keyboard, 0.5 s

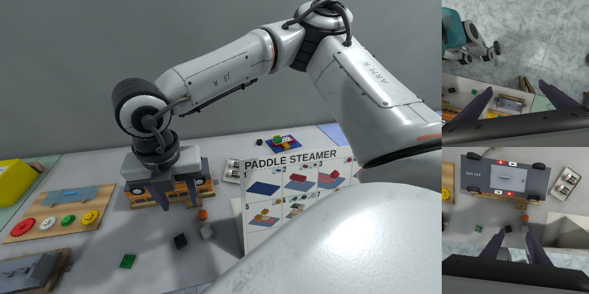R -100 356 181, 1 100 1, 99 -1 16, 58. L -463 226 -165, 0 100 0, -84 0 -55, 128. Base. Head -33 43. Camera 531, 0 68 73, 100 0 0

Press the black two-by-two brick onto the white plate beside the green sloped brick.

R> a22 f95 s39 q17
